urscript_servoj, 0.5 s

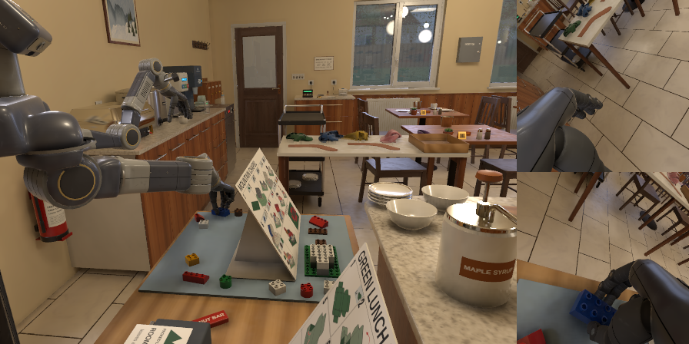R joints -16 77 -92 39 58 -49 43, 618 168 35, 0 0 -100, 91 41 0, 26, tips 15 27 124, 23 68 125, 6 68 125, -10 40 63, -21 39 57. L joints 28 87 2 51 4 -101 -7, 620 471 357, 0 0 -100, -94 -34 0, 96, tips 15 12 123, 21 -106 124, 4 -106 125, -13 -107 122, -28 -104 102. Torso joints 546. Base. Camera 15 -914 548, 56 77 -29, 80 -60 -3
servoj([-0.2756, 1.3433, -1.5977, 0.6818, 1.0125, -0.8493, 0.7502]) # right
rq_move(187) # right
set_thumb([0.015, 0.027, 0.124]) # right
set_index([0.023, 0.068, 0.125]) # right
set_middle([0.006, 0.068, 0.125]) # right
set_ring([-0.010, 0.040, 0.063]) # right
set_little([-0.021, 0.039, 0.057]) # right
servoj([0.4934, 1.5185, 0.0271, 0.8896, 0.0695, -1.7671, -0.1206]) # left
rq_move(0) # left
set_thumb([0.015, 0.012, 0.123]) # left
set_index([0.021, -0.106, 0.124]) # left
set_middle([0.004, -0.106, 0.125]) # left
set_ring([-0.013, -0.107, 0.122]) # left
set_little([-0.028, -0.104, 0.102]) # left
set_torso([0.546])
set_base([0.000, 0.000, 0.0000])

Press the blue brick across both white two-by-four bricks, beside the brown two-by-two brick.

servoj([-0.0589, 1.4929, -1.5483, 1.0230, 1.0836, -0.9789, 0.7340]) # right
rq_move(227) # right
set_thumb([0.018, 0.057, 0.112]) # right
set_index([0.022, 0.051, 0.120]) # right
set_middle([0.005, 0.052, 0.119]) # right
set_ring([-0.010, 0.041, 0.057]) # right
set_little([-0.021, 0.041, 0.053]) # right
servoj([0.4930, 1.5123, 0.0269, 0.8957, 0.0694, -1.7667, -0.1205]) # left
set_torso([0.548])
set_base([0.000, 0.000, 0.0001])
